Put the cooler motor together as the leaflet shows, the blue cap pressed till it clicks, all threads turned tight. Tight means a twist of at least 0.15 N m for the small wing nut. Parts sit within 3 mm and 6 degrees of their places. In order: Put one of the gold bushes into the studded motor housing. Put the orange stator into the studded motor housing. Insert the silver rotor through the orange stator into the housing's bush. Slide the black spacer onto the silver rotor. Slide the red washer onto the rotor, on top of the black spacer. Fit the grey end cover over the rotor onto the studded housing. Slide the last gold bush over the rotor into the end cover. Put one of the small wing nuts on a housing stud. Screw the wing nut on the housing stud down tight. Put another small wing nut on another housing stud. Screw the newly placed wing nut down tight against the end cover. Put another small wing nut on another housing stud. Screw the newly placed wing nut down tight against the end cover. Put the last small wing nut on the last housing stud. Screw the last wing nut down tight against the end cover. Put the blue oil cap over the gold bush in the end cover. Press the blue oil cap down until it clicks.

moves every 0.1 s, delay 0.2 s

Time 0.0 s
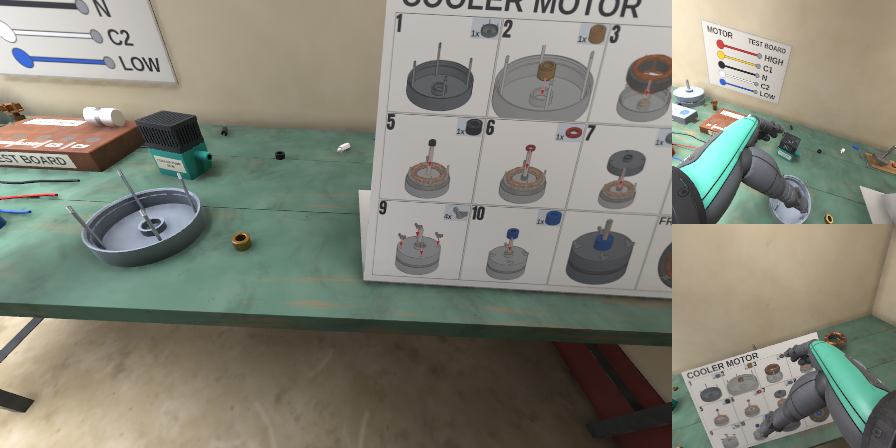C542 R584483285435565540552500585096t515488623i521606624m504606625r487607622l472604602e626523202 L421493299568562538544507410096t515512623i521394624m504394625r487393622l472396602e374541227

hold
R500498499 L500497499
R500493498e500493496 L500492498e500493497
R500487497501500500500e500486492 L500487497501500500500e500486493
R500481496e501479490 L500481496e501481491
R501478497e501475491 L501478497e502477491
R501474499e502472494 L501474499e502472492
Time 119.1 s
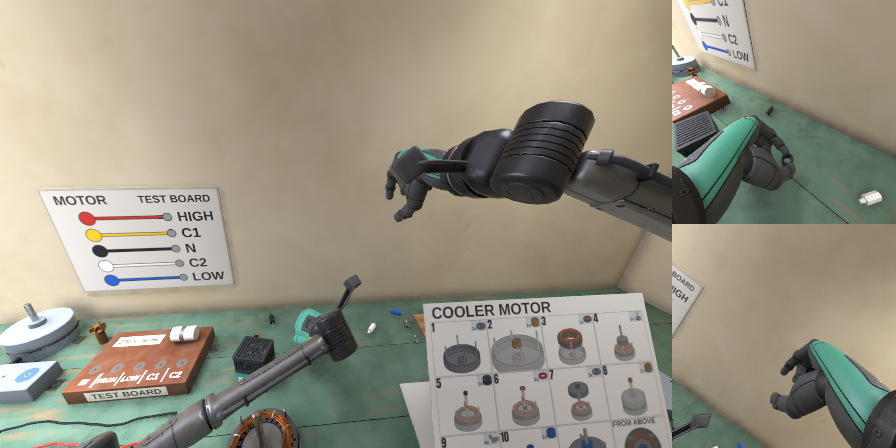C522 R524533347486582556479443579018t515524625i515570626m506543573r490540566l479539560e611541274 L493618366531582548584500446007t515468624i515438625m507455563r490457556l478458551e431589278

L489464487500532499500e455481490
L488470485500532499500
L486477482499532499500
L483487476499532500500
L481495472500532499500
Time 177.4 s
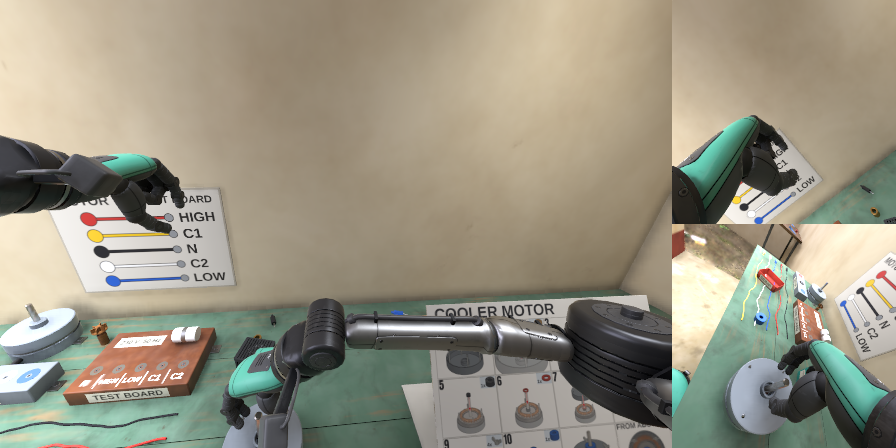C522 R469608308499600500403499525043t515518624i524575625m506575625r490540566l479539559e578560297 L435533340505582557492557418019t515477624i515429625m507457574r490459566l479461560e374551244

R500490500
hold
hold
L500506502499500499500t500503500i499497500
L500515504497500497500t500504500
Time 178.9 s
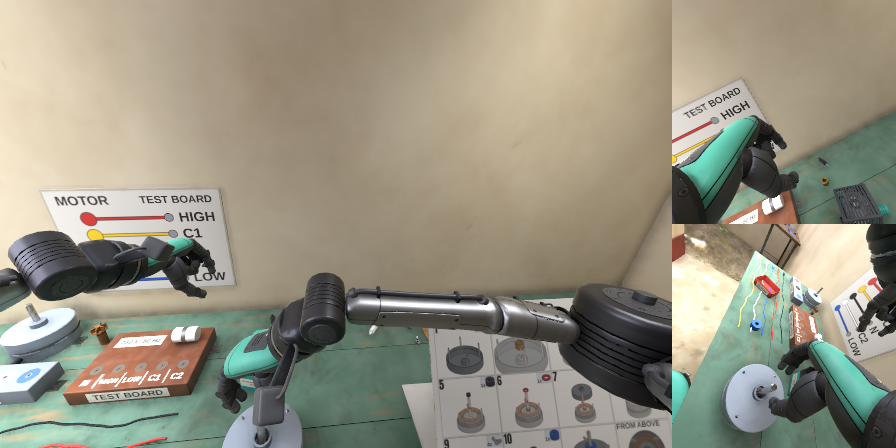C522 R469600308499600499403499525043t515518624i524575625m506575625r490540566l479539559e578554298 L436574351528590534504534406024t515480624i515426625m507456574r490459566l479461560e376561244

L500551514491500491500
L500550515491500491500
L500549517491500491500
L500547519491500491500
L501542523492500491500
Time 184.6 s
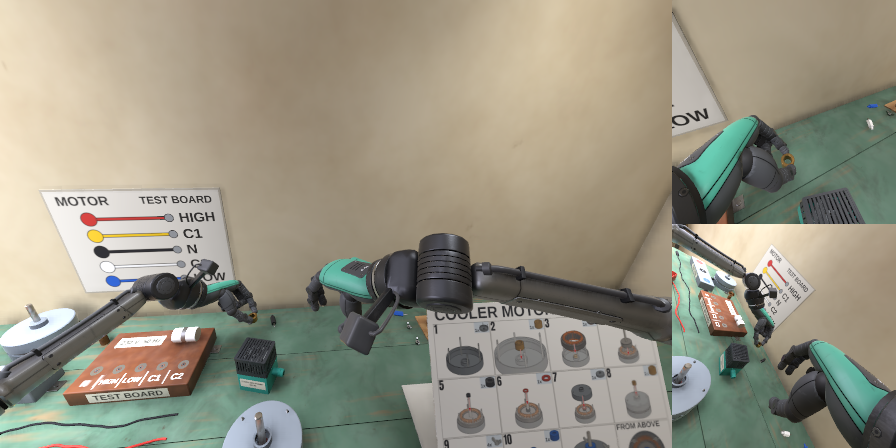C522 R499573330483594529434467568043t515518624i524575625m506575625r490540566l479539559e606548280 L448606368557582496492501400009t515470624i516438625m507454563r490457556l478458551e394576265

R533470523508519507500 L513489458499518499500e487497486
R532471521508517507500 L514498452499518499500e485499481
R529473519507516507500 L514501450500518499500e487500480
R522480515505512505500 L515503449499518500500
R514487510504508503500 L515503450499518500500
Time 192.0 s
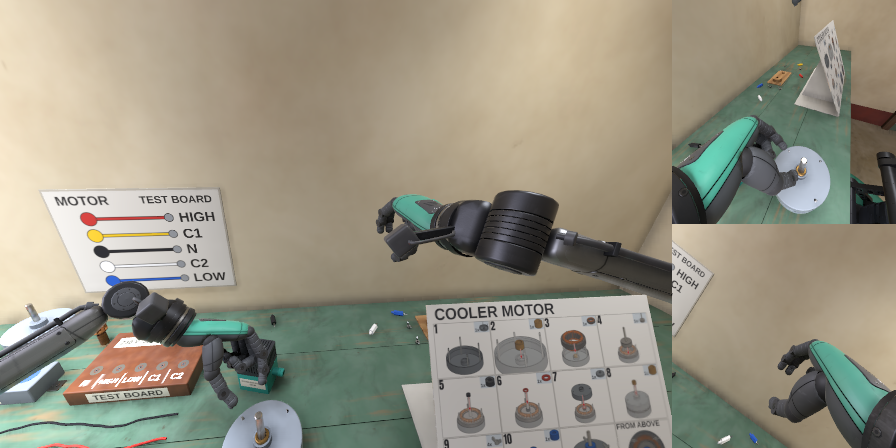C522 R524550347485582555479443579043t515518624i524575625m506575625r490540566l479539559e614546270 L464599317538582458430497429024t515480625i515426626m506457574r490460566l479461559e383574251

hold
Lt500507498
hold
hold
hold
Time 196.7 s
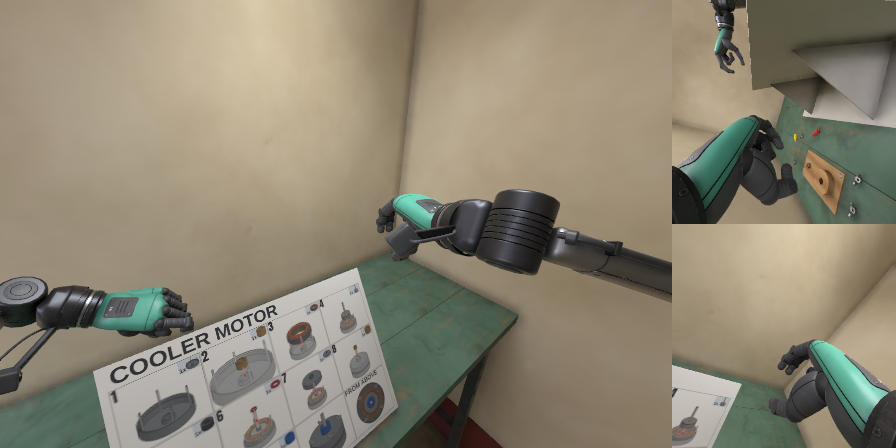C522 R524550347484582555479443579043t515518624i524575625m506575625r490540566l479539559e613546269 L421596343526582551404528504013t517473606i518434608m506457575r490460566l479461559e377574240

hold
hold
hold
hold
hold
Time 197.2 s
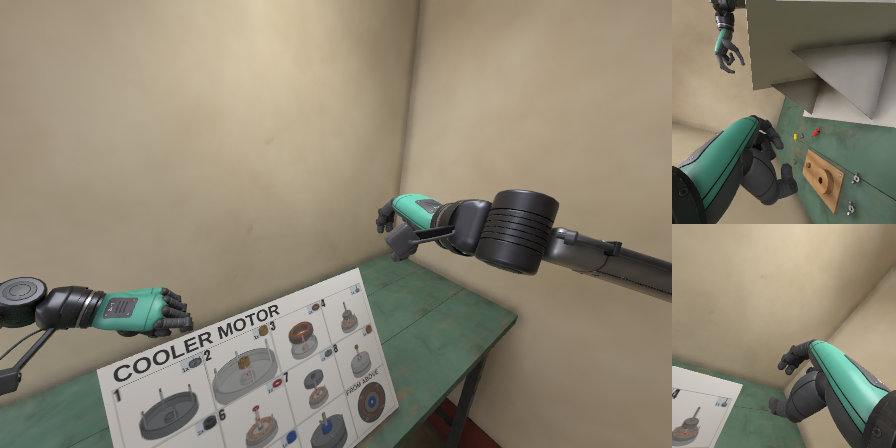C522 R524550347485582555479443579043t515518624i524575625m506575625r490540566l479539559e614546270 L421597343527582551404529504013t517473606i518434608m506457575r490460566l479461559e379574241

L499501500
L500505500497500501500
L501510501494500503500
L501519502489500506500
L500528503484500509500
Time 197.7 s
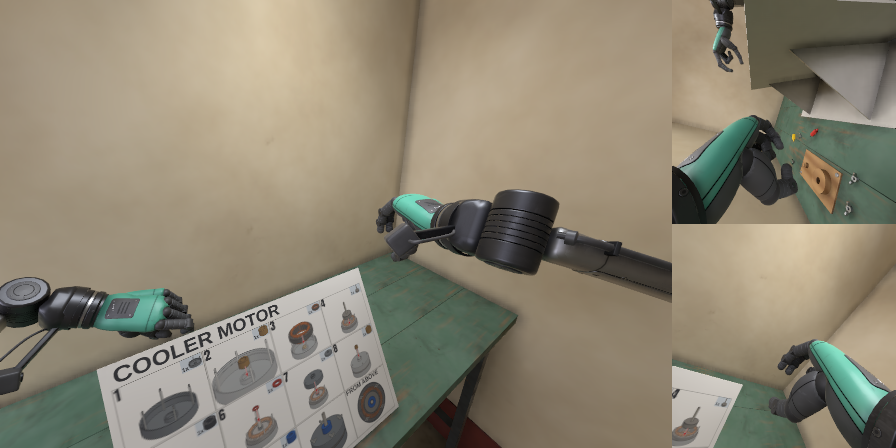C522 R524550347485582555479443579043t515518624i524575625m506575625r490540566l479539559e615546270 L422598343526584549404528503013t517473606i518434608m506457575r490460566l479461559e380574242

L500536504480500510500
L500540504478499511500
L501538504479499511500
L501533503481500510500
L500524502487500508500
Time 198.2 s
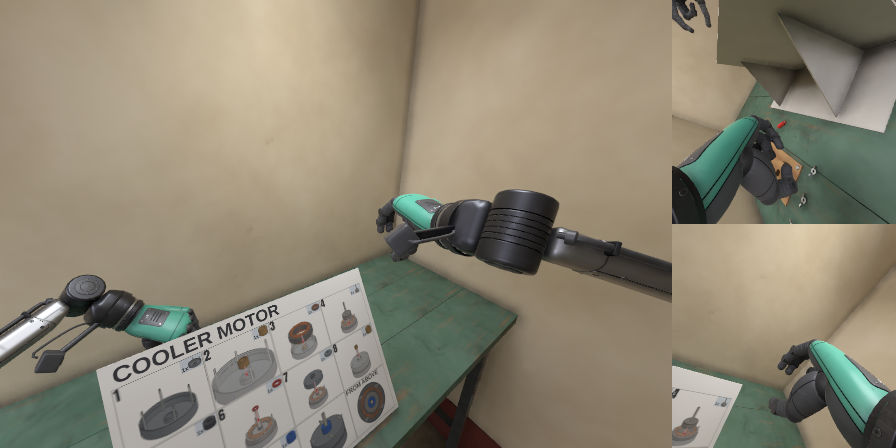C522 R524550347485582555479443579043t515518624i524575625m506575625r490540566l479539559e614546270 L421617344510598518401511496013t517473606i518434608m506457575r490460566l479461559e386576254

L500514501492500505500
L500506500
L500501500499500501500
hold
hold
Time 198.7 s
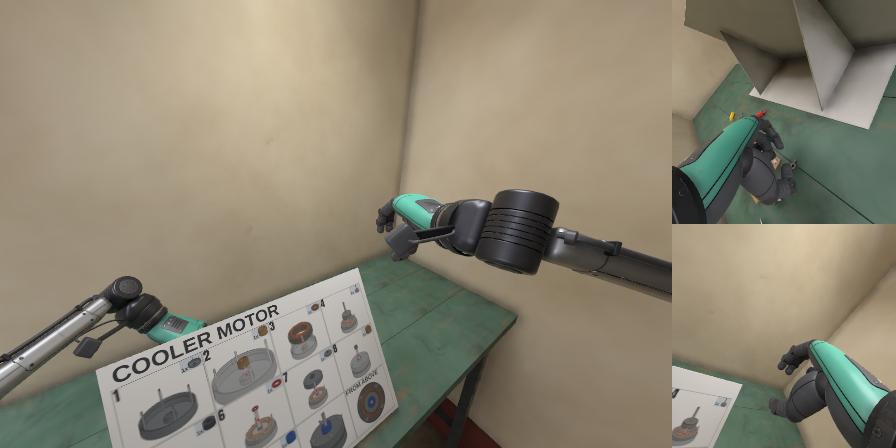C522 R524550347485582555479443579043t515518624i524575625m506575625r490540566l479539559e614546270 L421626344500600500400500496013t517473606i518434608m506457575r490460566l479461559e394576264

hold
L500500500
L500502501
L500504503
L501509505
L501515506
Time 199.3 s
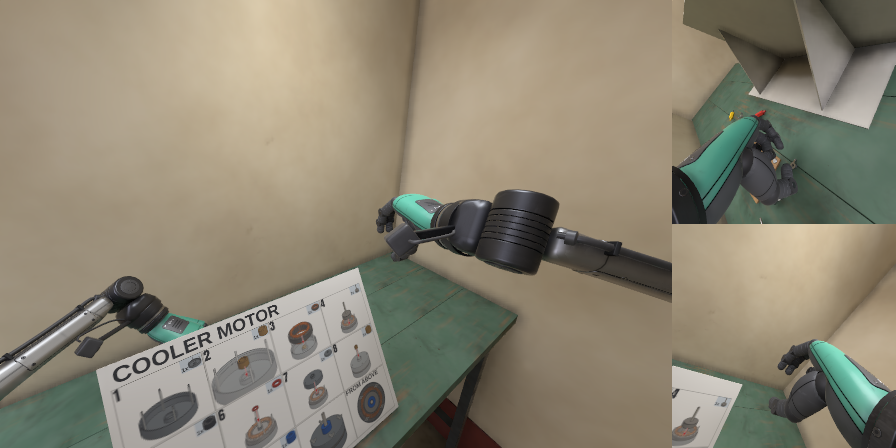C522 R524550347485582555479443579043t515518624i524575625m506575625r490540566l479539559e614546270 L421627345500600500400500496013t517473606i518434608m506457575r490460566l479461559e394576265

L501519506
L500519505
L500517502
L500514500
L500510500
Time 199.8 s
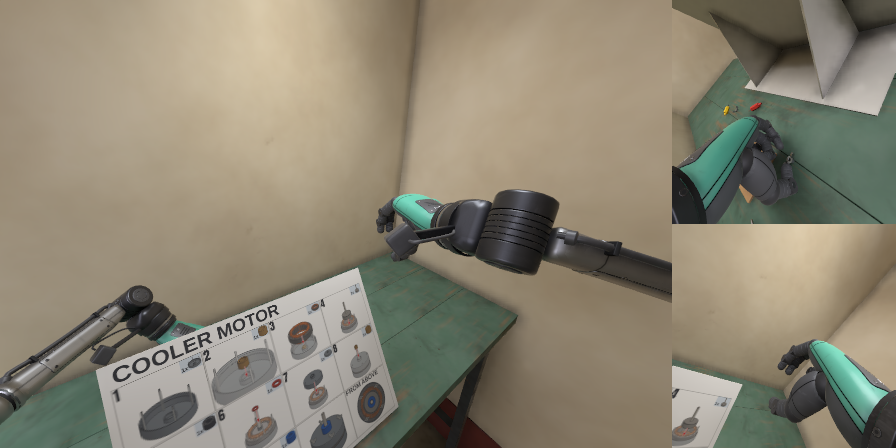C522 R524550347485582555479443579043t515518624i524575625m506575625r490540566l479539559e614546270 L421635348500600500400500496013t517473606i518434608m506457575r490460566l479461559e398578268

L500505500
L500502500
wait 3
Lt500497500i500502501
Lt500495500i500504501
hold
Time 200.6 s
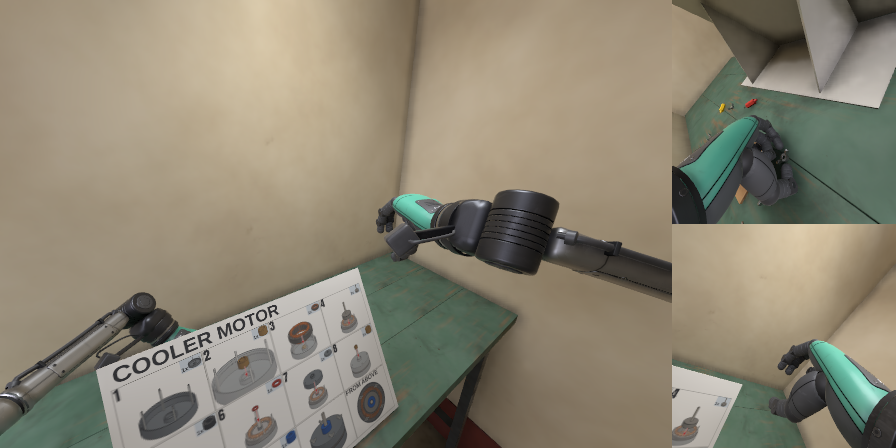C522 R524550347485582555479443579043t515518624i524575625m506575625r490540566l479539559e614546270 L421639348500600500400500496013t517473606i518434607m506457575r490460566l479461559e400579269

Lt500497500i500505500
Li500505500
Lt500498500i500505500
Lt500498500i500504501
Lt500497500i500504501
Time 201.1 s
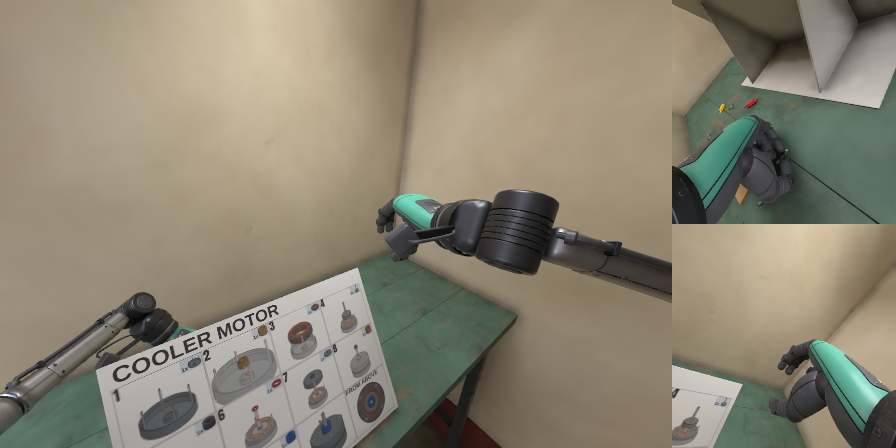C522 R524550347485582555479443579043t515518624i524575625m506575625r490540566l479539559e614546270 L421639348500600500400500496005t517467606i518439607m506457575r490460566l479461559e400579269

Lt500497500i500505500
L499502500500500500500t500501499i500501499
Lt501499498i501502498m500500498r500500499l500500499
Lt501497498i501503498m500500497r500500497l500500497
Lm500500497
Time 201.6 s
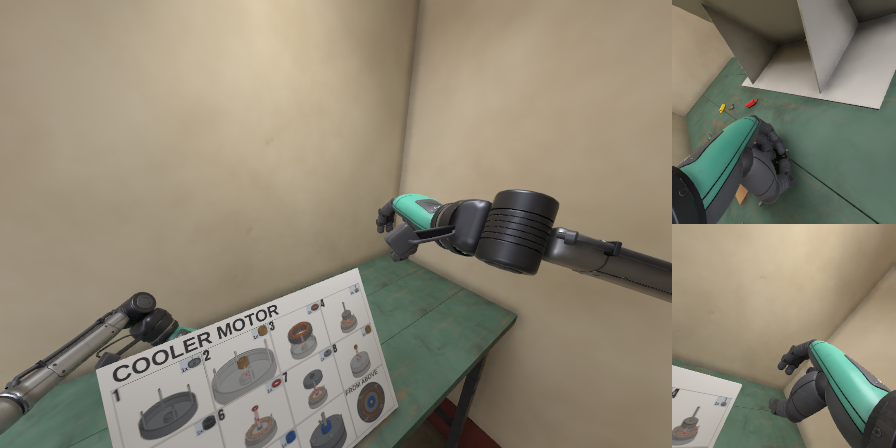C522 R524550347485582555479443579043t515518624i524575625m506575625r490540566l479539559e614546270 L421639348500600500400500496001t517466607i518443608m506457575r490460566l479461559e400579269

L500500499m500500497r500500497l501499497
Lm500500497r500500497
Lt500497499i500503499m500500497r500500497l500499498
Lm500500497r500500497l500500498
hold
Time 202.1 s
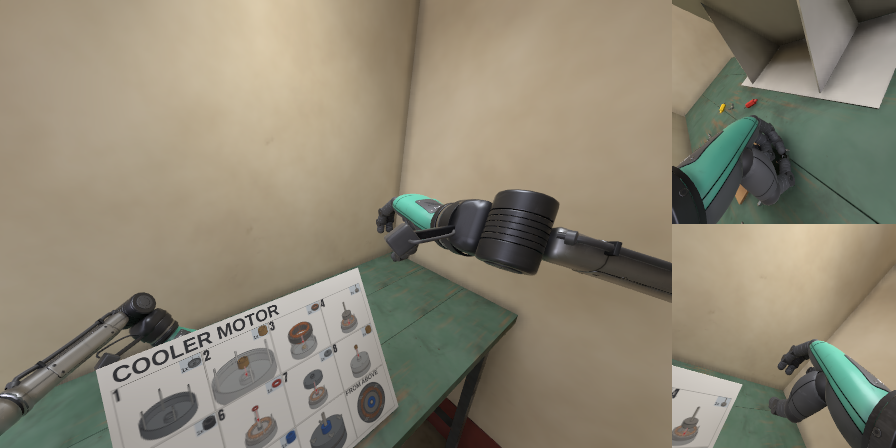C522 R524550347485582555479443579043t515518624i524575625m506575625r490540566l479539559e614546270 L421639348500600500400500496000t518465606i519444607m506457570r490460561l479460555e400579269

L500499500m500500497r500499498l500499498
L500497500
L500492500
L500486500t501496499i501504499m500499499r499498499
L499477500e491491497
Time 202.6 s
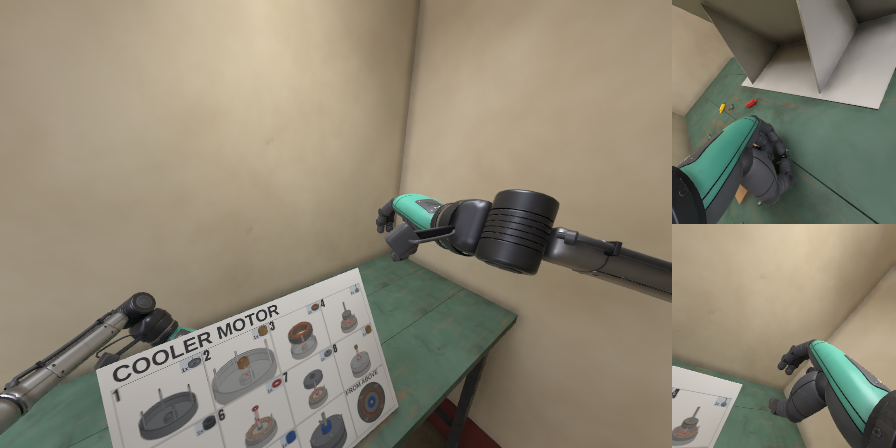C522 R524550347485582555479443579043t515518624i524575625m506575625r490540566l479539559e614546270 L421639348500600500400500496000t518465606i519444607m506456566r491459558l478459552e400579268

L498470499500498500500e488489495
L494462497500494500500
L489456495500490500500
L484452492500487500500
L481450490500484499500
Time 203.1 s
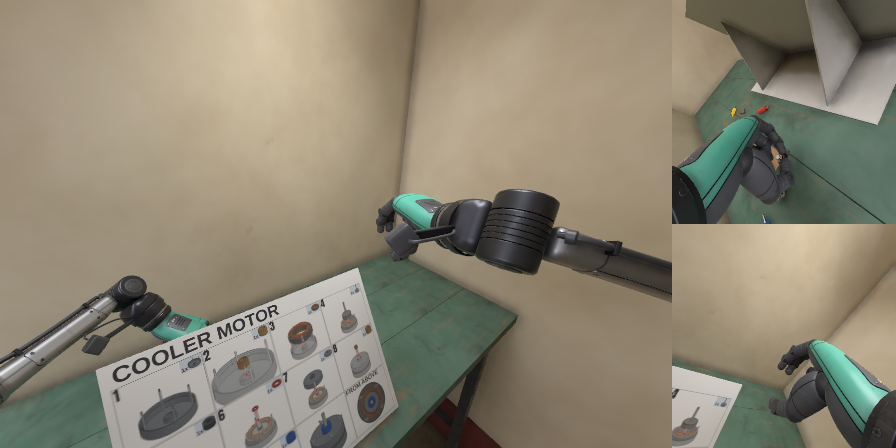C522 R524550347485582555479443579043t515518624i524575625m506575625r490540566l479539559e614546270 L420625347500600500400500492000t518465606i519444608m506456565r490458557l478458552e394575266

L477454488500483499500
L472461486500483500500
L465475482499483500500e478483469
L458487478499483500500
L452494475500483500500
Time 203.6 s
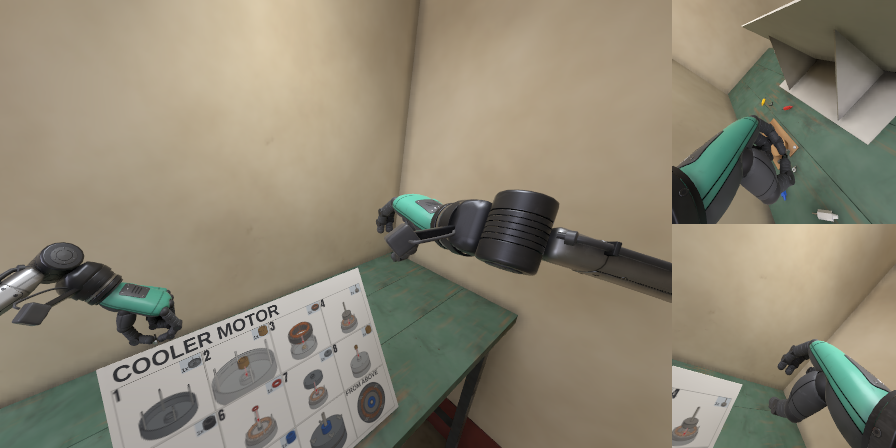C522 R524550347485582555479443579043t515518624i524575625m506575625r490540566l479539559e614546270 L408601342500600501407500464000t518465606i519444608m506456565r490458557l478458552e382568254

L450497474500483500500
L450499474500484500500
L451499475500484500500
L452499476499484500500
L456498477499485500500
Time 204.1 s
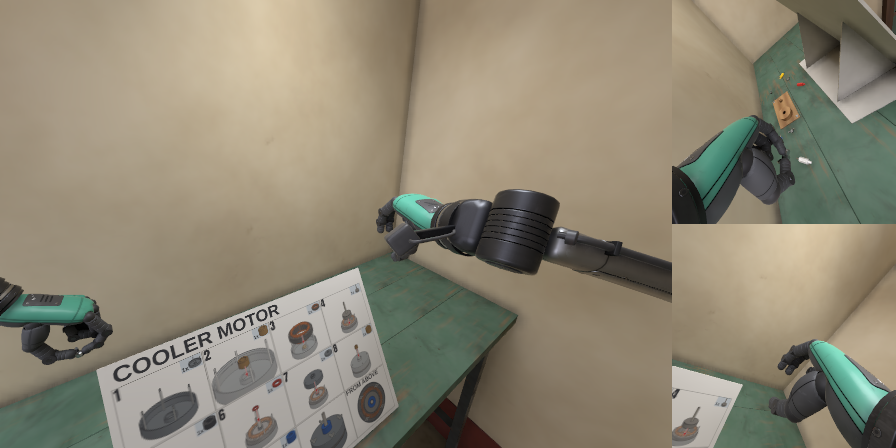C522 R524550347485582555479443579043t515518624i524575625m506575625r490540566l479539559e615546270 L383597329500600501423500436000t518465606i519444608m506456565r490458557l478458552e372558234

L467499483500489500500
L479499489500493501500
L490500495500496501500
hold
hold
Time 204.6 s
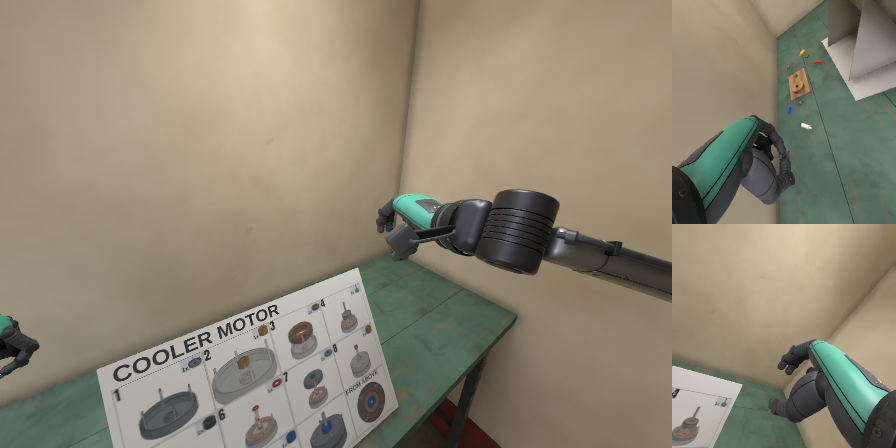C522 R524550347485582555479443579043t515518624i524575625m506575625r490540566l479539559e614546270 L363596319500600500440500420000t518465606i519444608m506456565r490458557l478458552e370546222

hold
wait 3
L501500500
hold
hold
hold
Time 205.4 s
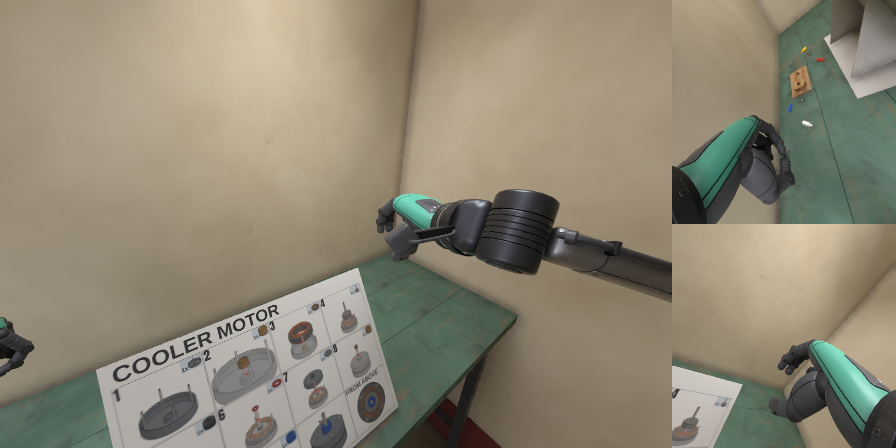C522 R524550347485582555479443579043t515518624i524575625m506575625r490540566l479539559e614546270 L363596319500600500441500419000t518465606i519444608m506456565r490458557l478458552e370545221

B497498504
B487494517
B473487535
B462480549
L503494493501500500500t500497499i501505497 B455476558
B454476560
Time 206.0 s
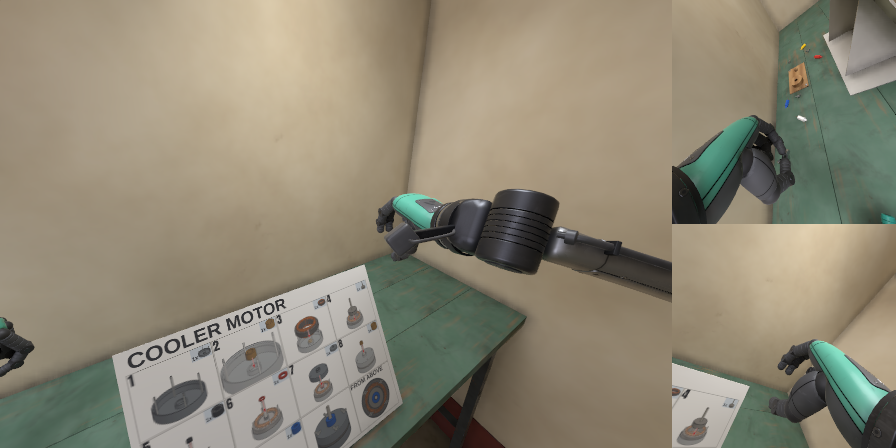C522 R524551347485582555479443580043t515518624i524575625m506575625r490540566l479539559e615545267 L363597318500600499441499419000t518465606i519444608m506456565r490458557l478458552e371545219

B458478555
B467483543
B480490527
B493496511
hold
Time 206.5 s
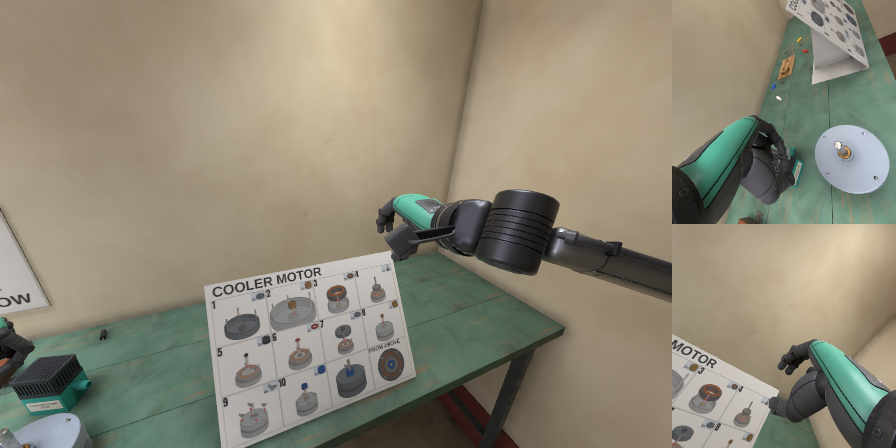C522 R524550348485582556479442579043t515518624i524575625m506575625r490540566l479539559e614546271 L362596319500600501441500419000t518465607i519444608m506456565r490458557l478458552e369545223

hold
hold
hold
hold
hold
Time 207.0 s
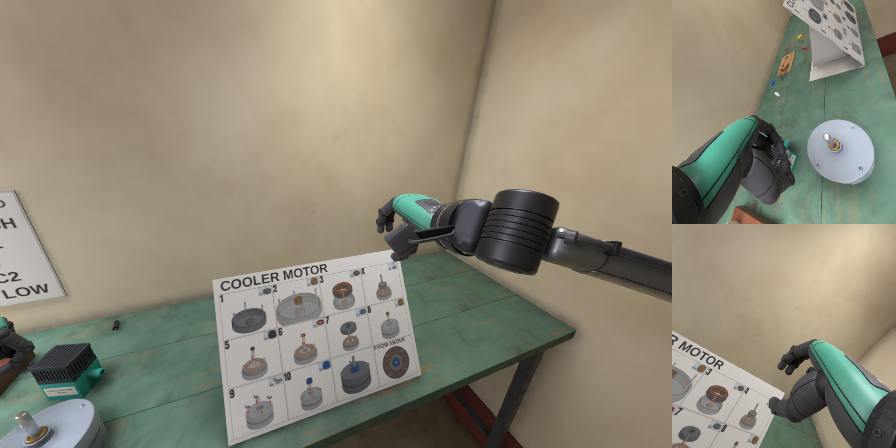C522 R524550347485582555479443579043t515518624i524575625m506575625r490540566l479539559e615546269 L363597318500600500441500419000t518465607i519444608m506456565r490458557l478458552e370545220

hold
hold
hold
L500504499
L501510499
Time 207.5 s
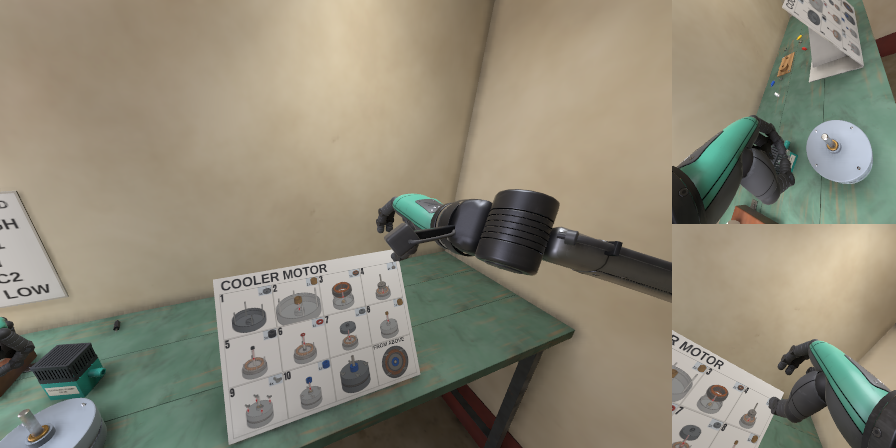C522 R524550347485582555479443579043t515518624i524575625m506575625r490540566l479539559e614546270 L363596319500600500441500419000t518465607i519444608m506456565r490458557l478458552e370545221

L501518500
L500525500
L500528500
L500526500
L500519500
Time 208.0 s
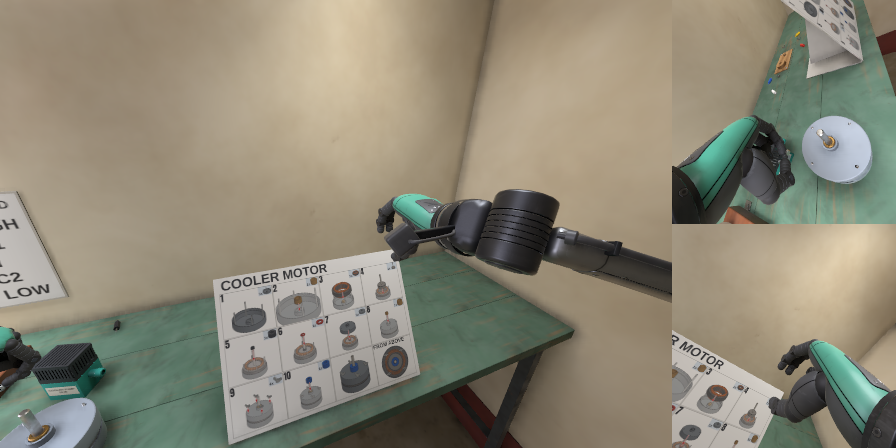C522 R524550347485582555479443579043t515518624i524575625m506575625r490540566l479539559e614546270 L363604319500600500441500419000t518465607i519444608m506456565r490458557l478458552e370547222

L500511500
L500505499
hold
hold
hold
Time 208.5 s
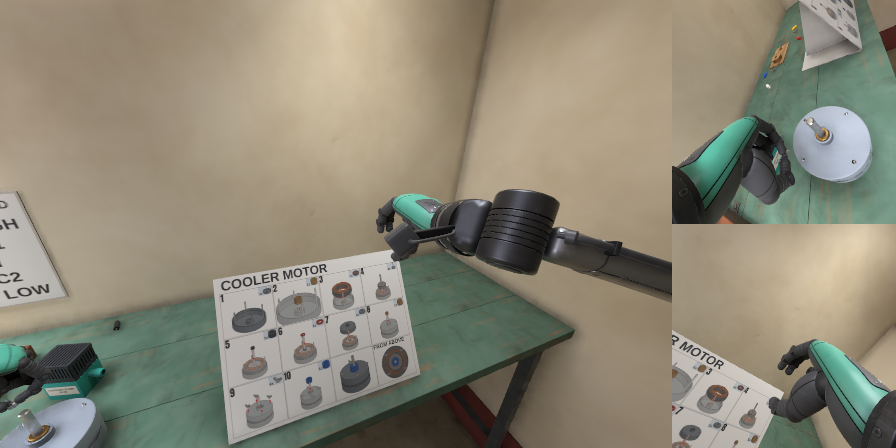C522 R524550347485582555479443579043t515518624i524575625m506575625r490540566l479539559e614546270 L363613319500600500441500419000t518465607i519444608m506456565r490458557l478458552e370549223

hold
L501502500499500500500
L502505499497500500500
L504509498496500501500
L505511498495500502500
L505510498495500501500
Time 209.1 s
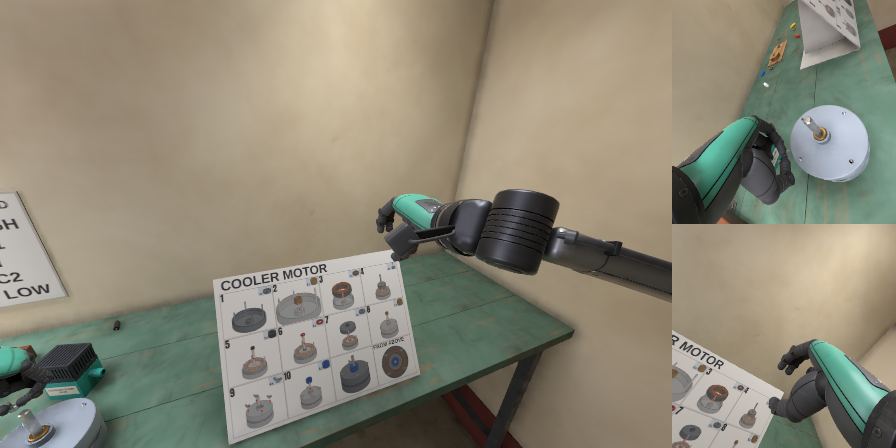C522 R524550347485582555479443579043t515518624i524575625m506575625r490540566l479539559e614546270 L363614318500600497441498419000t518465607i519444608m506456565r490458557l478458552e370550223

L503506499497500501500
L501503499498500501500
hold
hold
hold
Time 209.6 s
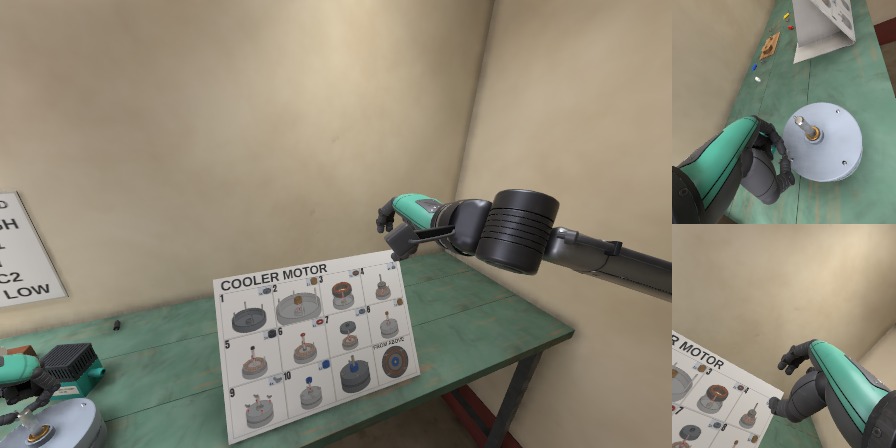C522 R524550347485582555479443579043t515518624i524575625m506575625r490540566l479539559e614546270 L365618317497600491441491420000t518465607i519444608m506456565r490458557l478458552e370553225

L500502500
L500504500
L500506500
L500505500
L501504499
L501503499
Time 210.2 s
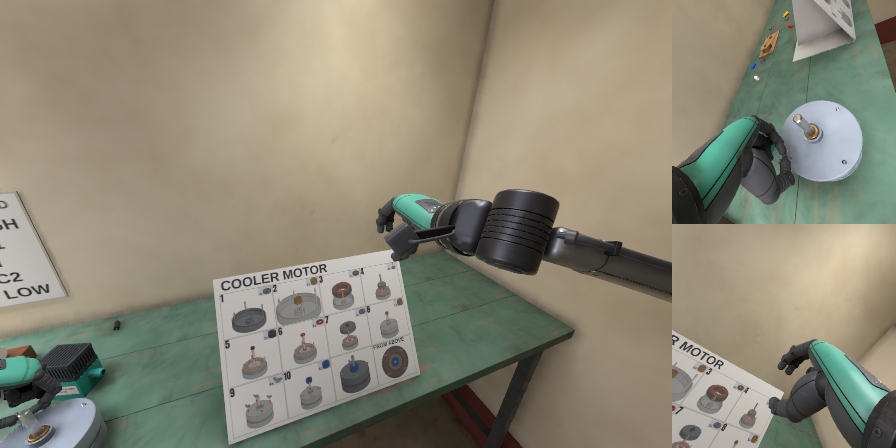C522 R524550347485582555479443579043t515518624i524575625m506575625r490540566l479539559e614546270 L365620317497600491441491420000t518465607i519444608m506456565r490458557l478458552e371554225

hold
hold
Lt501495498
hold
hold
L500501500
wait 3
L501500501
L500500500
hold
L499500500
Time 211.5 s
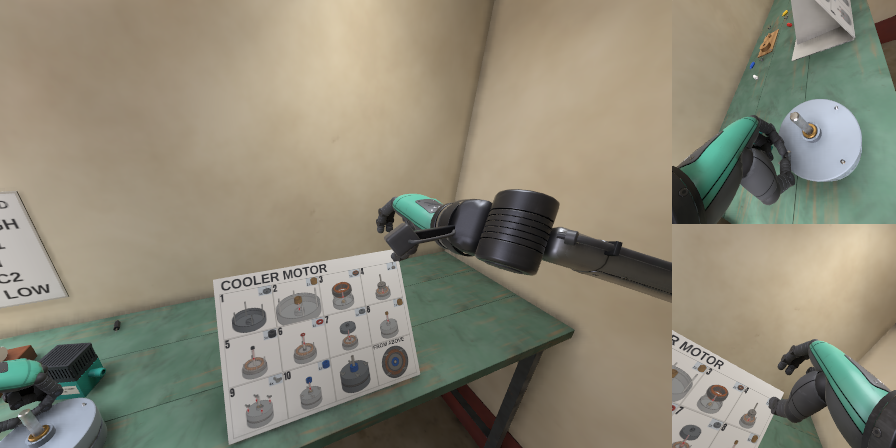C522 R524550347485582555479443579043t515518624i524575625m506575625r490540566l479539559e614546270 L365621317497600491441491420000t518465607i520445608m506456565r490458557l478458552e371554225

L499500501
L500500502
L501499502
hold
L501499501
hold
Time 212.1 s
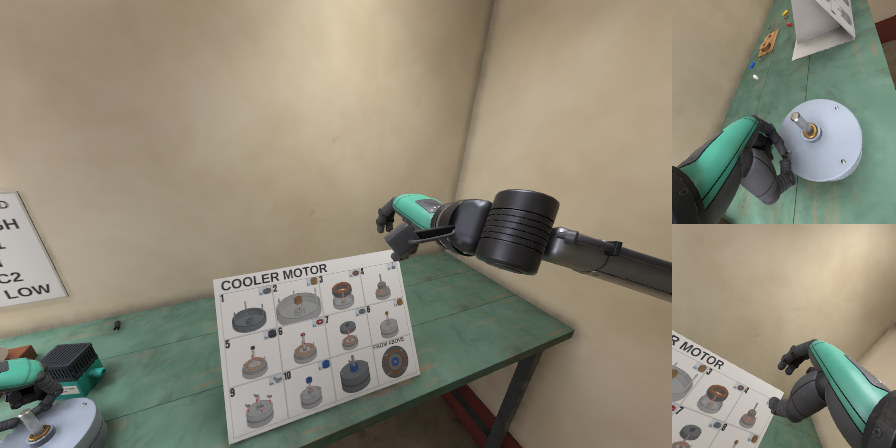C522 R524550347485582555479443579043t515518624i524575625m506575625r490540566l479539559e614546270 L365621318497600491441491420000t518466607i520445608m506456565r490458557l478458552e371554226

hold
L500499499
L499499498
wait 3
Lt501497498i500503498
Lt500499499i500501499
Lt500501500i500499500
Lt500502500
Lt500503500i500498500
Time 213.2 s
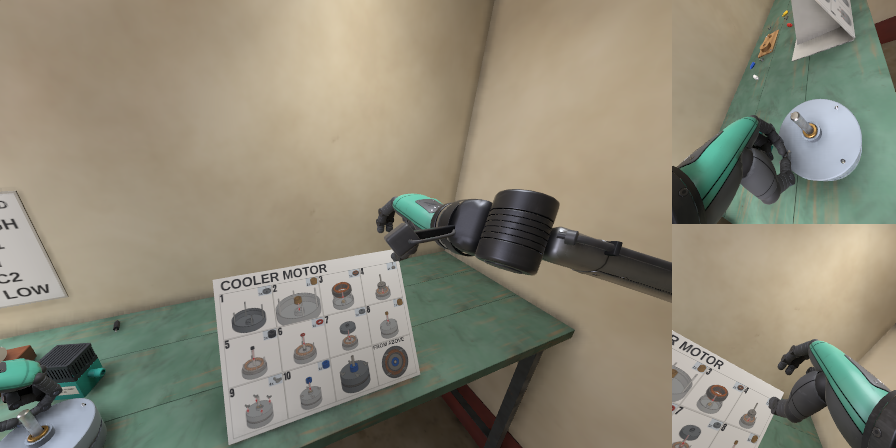C522 R524550347485582555479443579043t515518624i524575625m506575625r490540566l479539559e614546270 L365621317497600491441491420000t518465607i519444608m506456565r490458557l478458552e370554225

Lt500504500i500498500
Lt500506500i500493500m500500502r500501501l500501501
Li499493500m500501505r500502503l500502504
Lt499502500m500500506r500503504l500500503
Lm500500506r500501506l500500503
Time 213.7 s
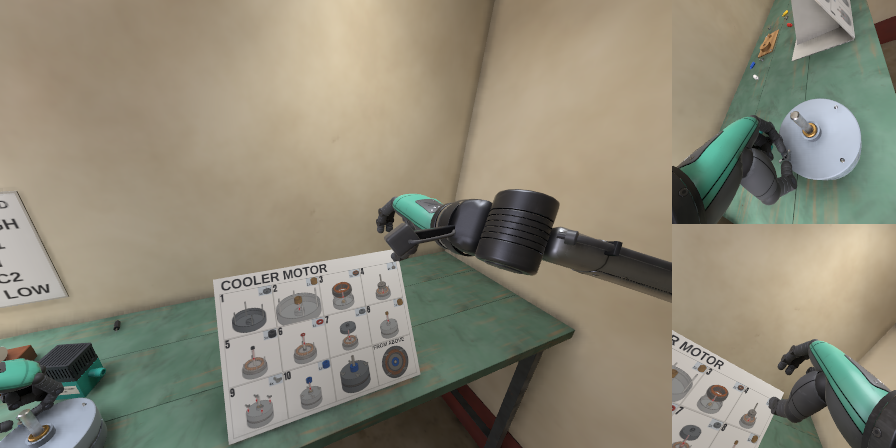C522 R524550347485582555479443579043t515518624i524575625m506575625r490540566l479539559e614546270 L365621317497600491441491420009t518471607i519439608m506456566r490458558l478459553e370554225

Li499499500m500500504l500500503
Lm500500503r500499503l500500502
Lr500500502
Lm500500501l501500501
Lr500500501
L500499500
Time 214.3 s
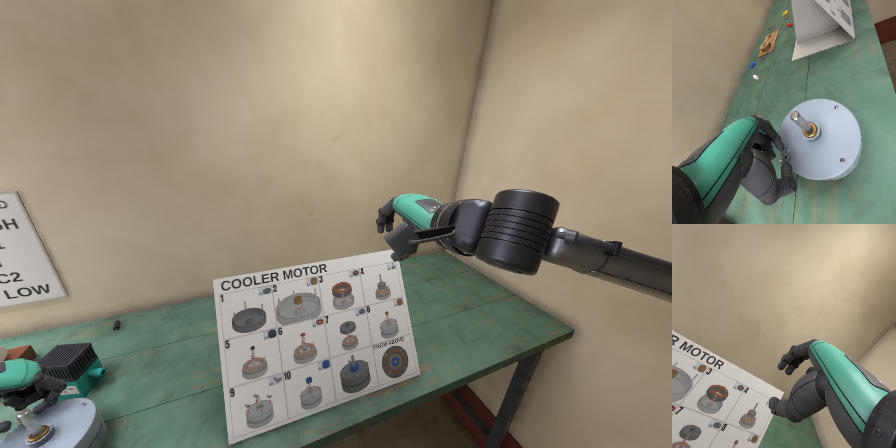C522 R524550347485582555479443579043t515518624i524575625m506575625r490540566l479539559e614546270 L365621317497600491441491420011t517471607i518435608m506456574r490460565l478460558e370554225

L500494500l500501501
L500487500
L500476500
L500466500
L500461500
L500463500
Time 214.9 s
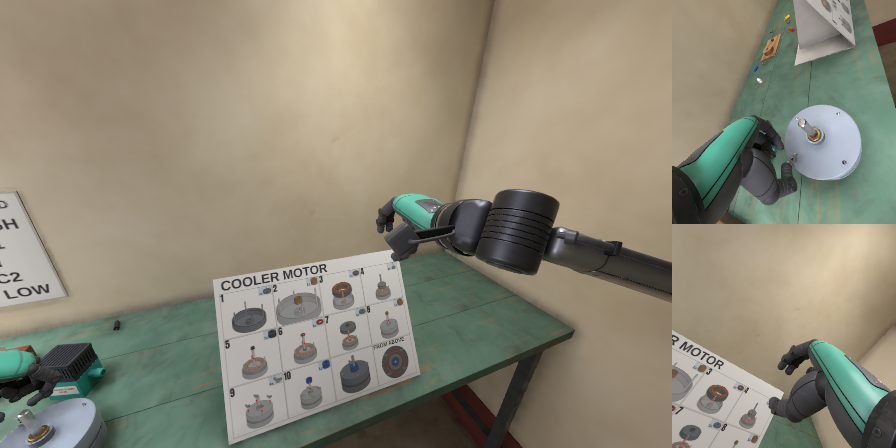C522 R524550347485582555479443579043t515518624i524575625m506575625r490540566l479539559e614546270 L365613317497600491441491420011t517471607i518435608m506456574r490460566l478461559e370552224

L500472500
L500482500
L500492500
hold
L500500500
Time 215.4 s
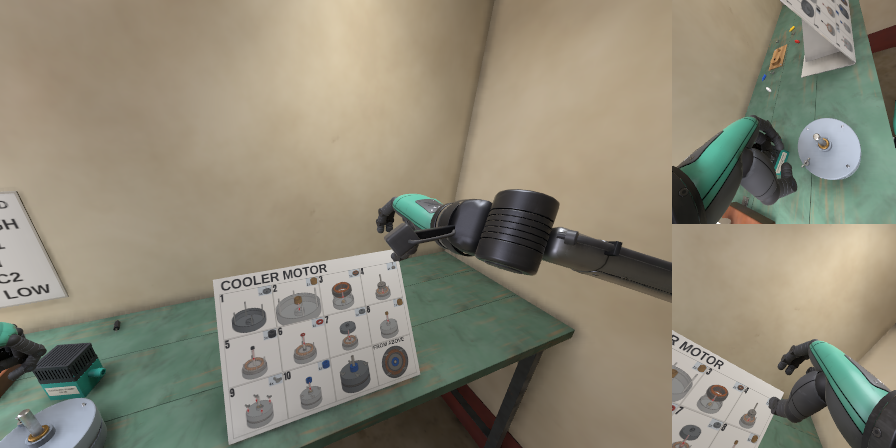C522 R524550347485582555479443579043t515518624i524575625m506575625r490540566l479539559e614546270 L365598317497600491441491420011t517471607i518435608m506456574r490460566l478461559e370548223

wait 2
Lt513494502i500495503m500501504r500500501
Lt535477500i497465509m498491530r500500517l501501506
Lt545459489i501437499m497449551r497473548l497492531
Lt534447475i508436486m498404530r493421546l487457544
Lt507447467i510463484m500406498r493403514l479424522
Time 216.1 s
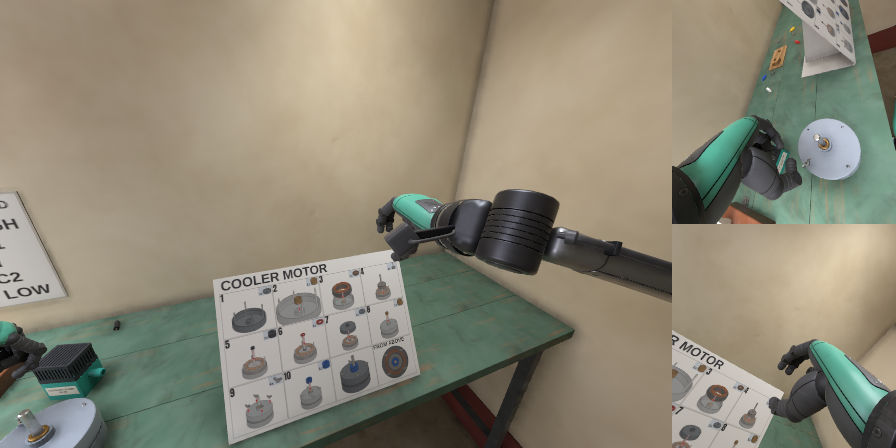C522 R524550347485582555479443579043t515518624i524575625m506575625r490540566l479539559e614546270 L365598317497600491441491420009t533464609i516424614m506457584r490461571l479461561e370548223

Lt489463476i508487491r496426483l484432497
Lt493483485i504494494m501484488r500477488l493467488
Lt494497500i502500500m500502501r500497497l499491494
Lt497508511i502507507m500549519r501523513l500505504
Lt488515518i502522517m501596498r504575508l507539513
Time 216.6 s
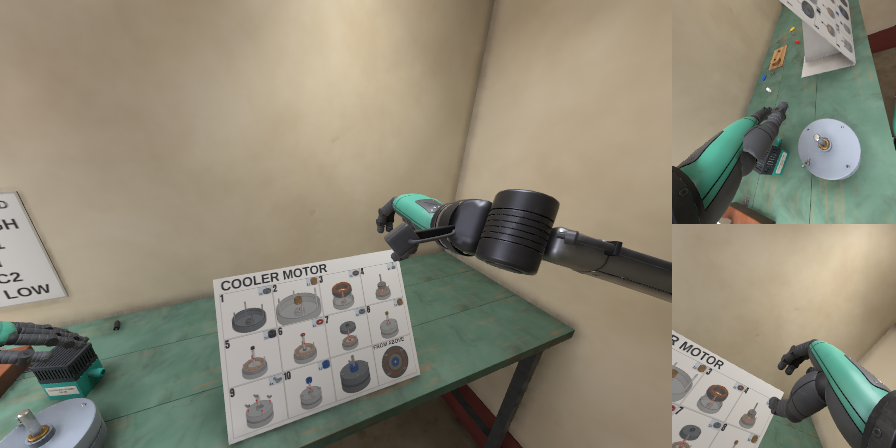C522 R524550347485582555479443579043t515518624i524575625m506575625r490540566l479539559e614546270 L365598317497600491441491420027t560398574i526360600m504352608r483361604l459386593e370548223

Lt480520516i502526518m501594456r507596470l517573492
Lt478515509m500554442r506569444l517567459
Lt485509505i500510505r503523449l519531451
Lt494503501i500505502m500501489l505505474
Lt499502501m500500494l499499491
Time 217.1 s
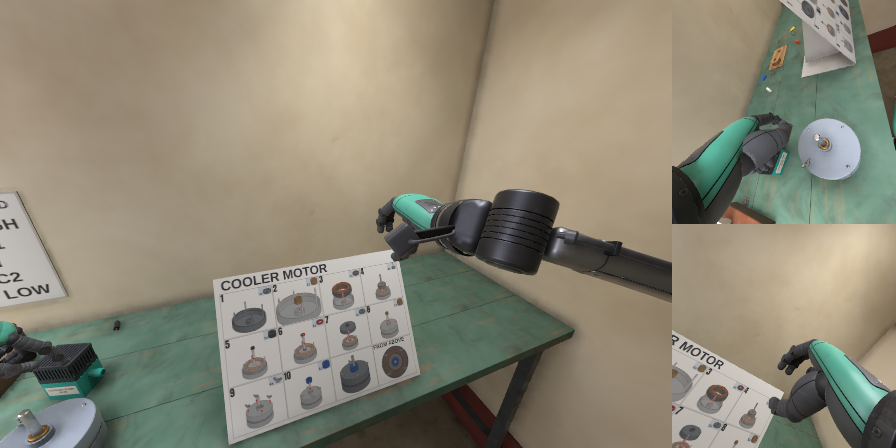C522 R524550347485582555479443579043t515518624i524575625m506575625r490540566l479539559e614546270 L365598317497600491441491420000t539417594i529385619m505460580r490462583l474458585e370548223

L499499499t500502500m500499495r500499497l500499497
L495499498501502499500t500502499l500499497
L489500495502505499500
L478501491504510498500
L470502488504514498500
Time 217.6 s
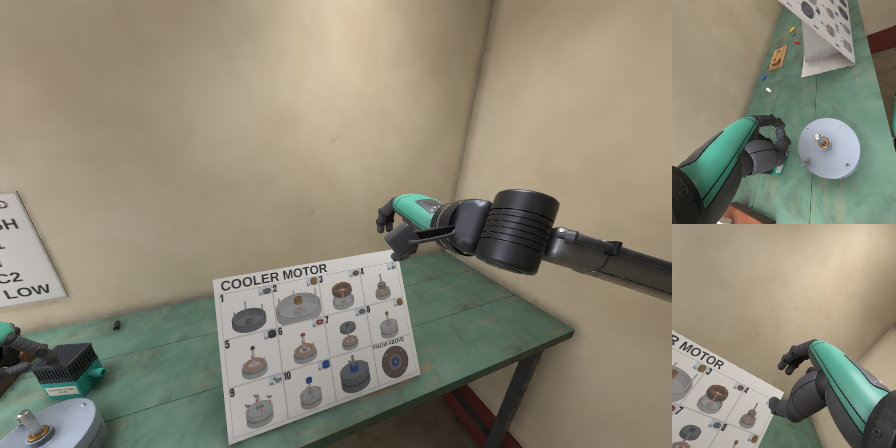C522 R524550347485582555479443579043t515518624i524575625m506575625r490540566l479539559e614546270 L364598317498600492440492420000t533422595i529390621m505460564r490462559l478462555e370548223

L471508488504513498500
L478516491503511498500
L487522494502507499500
L495524498
L499520499
